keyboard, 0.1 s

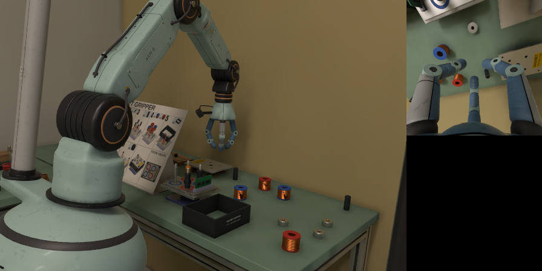R 74 319 1302, 0 100 -1, 1 1 100, 32, tips 0 -24 147, 21 12 146, -21 12 146. Base. Camera 472, 1 22 98, 100 -5 0

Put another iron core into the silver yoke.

> d13 f5 w19
